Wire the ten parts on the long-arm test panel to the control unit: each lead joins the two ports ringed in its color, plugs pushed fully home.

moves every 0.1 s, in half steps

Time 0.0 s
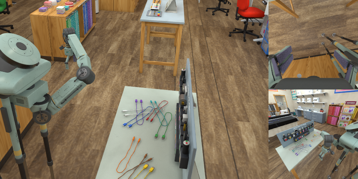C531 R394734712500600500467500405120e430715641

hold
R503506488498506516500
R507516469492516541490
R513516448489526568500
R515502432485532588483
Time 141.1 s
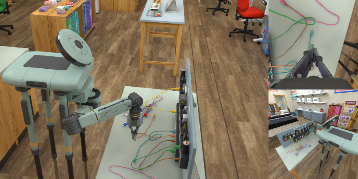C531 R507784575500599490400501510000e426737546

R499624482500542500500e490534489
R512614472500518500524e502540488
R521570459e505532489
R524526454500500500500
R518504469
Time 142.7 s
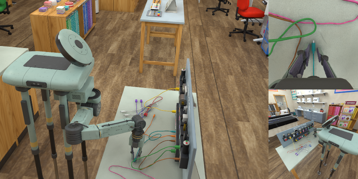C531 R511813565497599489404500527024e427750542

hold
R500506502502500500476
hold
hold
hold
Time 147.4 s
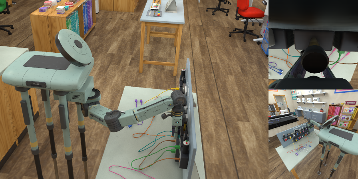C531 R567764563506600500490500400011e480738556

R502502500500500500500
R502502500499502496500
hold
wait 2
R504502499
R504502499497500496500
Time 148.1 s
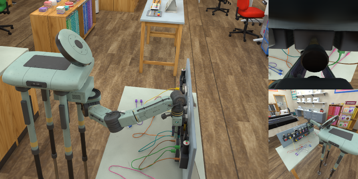C531 R567764563507600500490500401011e480739556

R502502500
R500502500499500496500
hold
hold
R500502500500500500513
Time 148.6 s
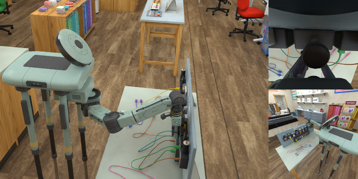C531 R567765563509600499490500401011e478739555

hold
hold
hold
hold
hold
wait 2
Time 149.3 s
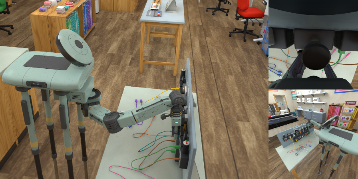C531 R567765563509600499490500401024e478739555

R466496505
R430490508e436492473
R395486513e399472468
R377484515e383474470
R367486515e381490472
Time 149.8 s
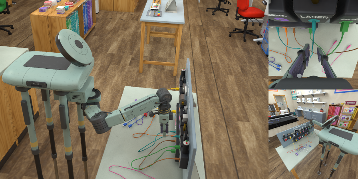C531 R547762565510600498490499401024e459736548

R365488505e384504478
R365488487502504502500e368490492
R372492467502508502500e365486505
R381496444500516502500e374502508
R394502422500524500500e387512512
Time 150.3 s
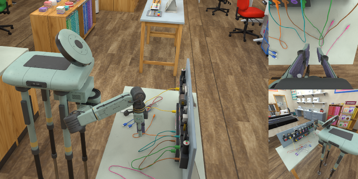C531 R513760560510599498484499401024e425735546

R409506400502530500500e394496525
R424510387502530500500e417496526
R441516381500530500500e448508515
R459526379498530498500e472522502
R485542379498530498500e497522492
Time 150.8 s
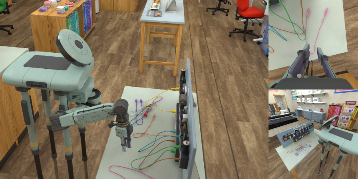C531 R495764531511599496458501409024e406738551

R510560384498530498500e522524483
R543576401496530499500e547526475
R568584424496530499500e565530471
R587586441496524499500e577532471
R595586456498516498500e583534474
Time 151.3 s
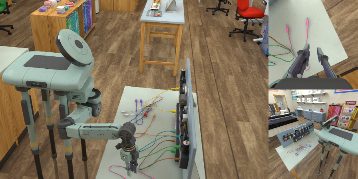C531 R506783507510599492436501423024e419745544

R596586464
R592582467
R575564473
R556548482
R533524491
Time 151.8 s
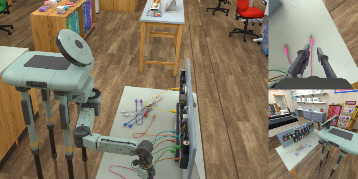C531 R525800499510599492433501426024e439754541

R514508500
R504500501498500500500
hold
R500504500
R502522500e494504501
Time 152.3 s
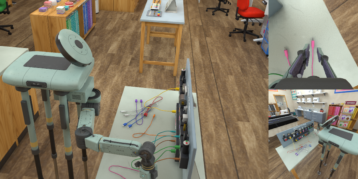C531 R528803498510599491433500426024e440755540

R504542499498502498500
R504548499
R500540500500500500500
R500524502
R500514502
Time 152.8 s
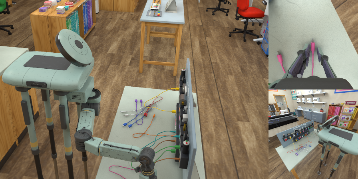C531 R528812498510599490433499426024e439759540

R500506500
hold
hold
R500506500500500500476
hold
hold
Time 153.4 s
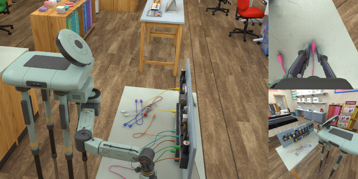C531 R529813499511599490433500426018e439760540

hold
hold
hold
hold
hold
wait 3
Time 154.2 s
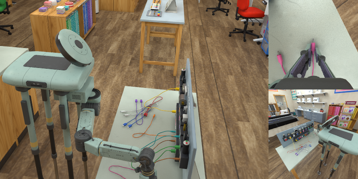C531 R529813498511599490433500426011e439760540

Re504520497
Re506532497
R496492501
R490460501
R484422502
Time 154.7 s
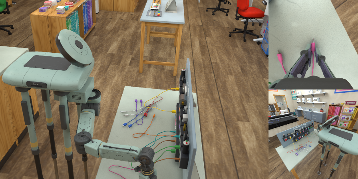C531 R528810498511599490433500426011e439762540

R477388507500496500500e487442506
R473374512e489434508
R472366514500494500500e489432512
R470366516502494498500e490434514
R473368522503494495500e490440516
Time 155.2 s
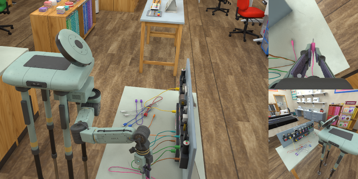C531 R521780501512599490436500424011e435746542

R473368526505494489500e484446516
R475372526509492479500e474458516
R476368528513492466500e467470513
R478366527518494457500e467486509
R478368527519494451500e468492504
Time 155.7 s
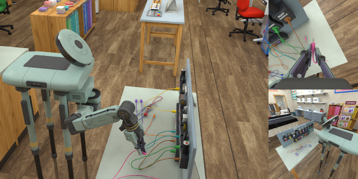C531 R515745508531595499442518420011e429736546

R478366527521494449500e469494506
R479370525519494449500e475496506
R479366525519494447500e478496505
R480364527519494445500e482500504
R478364527519496445500e486502502
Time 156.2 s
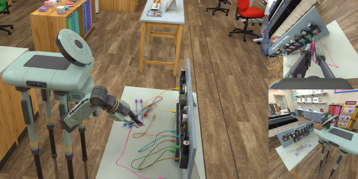C531 R508706516573566517467556424011e422734547

R477364525519496445500e490502501
R477368525519496447500e501506496
R477366525519496447500e502508498
R477362523517498445500
R477364525515500447500
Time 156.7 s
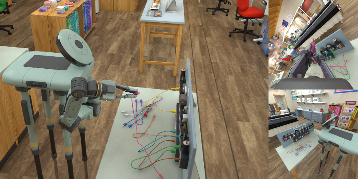C531 R501669523594521527502575434011e421734548

R480366529515500449500
R484374543514498454500e504498499
R495390567509500462500e496498501
R509422594505502475500e492508499
R526468614500500484500e485524492
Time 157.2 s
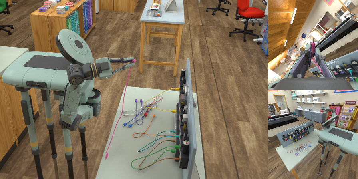C531 R499639539595485527529575441011e422733548

R539510620497500492500e481534491
R547536623494500499500e479530493
R549548622491500505500e482516499
R549552622489498510500e482498504
R549554622488498514500e485482510
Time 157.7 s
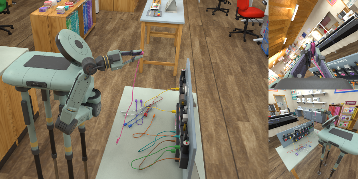C531 R510646571595487528529571436011e416737547

R547552621486500516500e490466516
R547554619485500520500e495456521
R545560605485498522500e499456520
R541568589485498522500e525470509
R537578578484498527500e559486492
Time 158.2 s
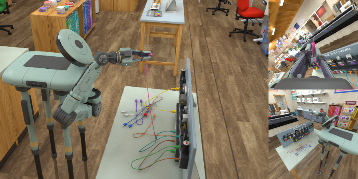C531 R522662600595508529517566427011e416728552

R538590571482498531500e587494486
R539606561479498535500e595498487
R537620551476498542500e598500492
R536628541476498546500e579490503
R534632538476498546500e578492507
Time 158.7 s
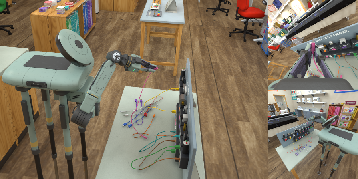C531 R532691616586544526498553415011e439727549

R531632536474496546500e574488512
R533632534474496548500e587492516
R531628532476496548500e604504520
R531628534476494548500e605506526
R533630534476494548500
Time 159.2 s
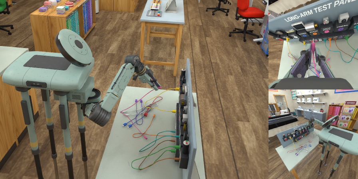C531 R540726625557581514484528405011e463727554

R531626534476496546500
R529626534478496543500
R531626534483494539500e575500542
R537628531486494532500e572514538
R542624528491494521500e567530531
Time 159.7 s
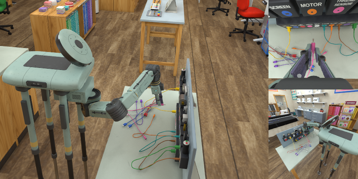C531 R549761634522598499483503402011e484726565

R548622524496494513500e559544520
R555618515499496504500e548550511
R561612506500498500500e542554508
R561598500502498498500e533552505
R550574497e525542505
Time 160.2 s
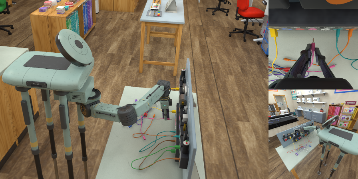C531 R562789637515599496486498401011e498739569

R536546495e514528502
R518520496
R506504499
hold
hold
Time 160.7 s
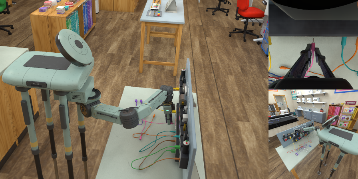C531 R568798637516599497486499401011e500743570

hold
hold
hold
R500498500
R502496500
R502494500500498502500
